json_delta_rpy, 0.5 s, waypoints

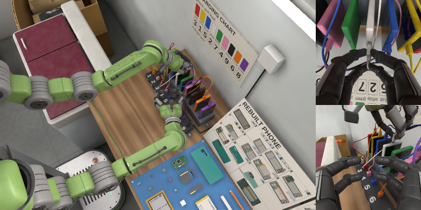R 649 10 162, 39 89 -24, 91 -41 0, 24, tips 18 -20 131, 18 20 130, -18 20 130, -18 -20 131. L 781 72 201, 65 -4 -76, 0 100 -6, 1, tips 18 8 145, 18 -9 146, -18 -2 146, -18 7 147. Base. Camera 366 -433 1172, 19 37 -91, 87 -49 -2

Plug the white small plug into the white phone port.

{"right": {"position": {"x": -0.3, "y": -0.3, "z": 0.2}, "thumb": {"thumb_x": 0.0, "thumb_y": -0.8, "thumb_z": -0.8}, "index": {"index_x": 0.0, "index_y": 0.1, "index_z": -0.1}, "middle": {"middle_x": 0.0, "middle_y": 0.1, "middle_z": -0.1}, "ring": {"ring_x": 0.0, "ring_y": 0.6, "ring_z": 0.0}}, "left": {"position": {"x": -0.4, "y": -0.5, "z": -16.7}, "grip": 0.00, "thumb": {"thumb_x": 0.0, "thumb_y": -28.4, "thumb_z": -18.3}, "index": {"index_x": 0.0, "index_y": 40.5, "index_z": -30.6}, "middle": {"middle_x": 0.0, "middle_y": 41.8, "middle_z": -34.6}, "ring": {"ring_x": 0.0, "ring_y": -43.6, "ring_z": -34.8}}, "base": {"forward": -0.1, "left": 0.0, "turn_left": 0.0}}
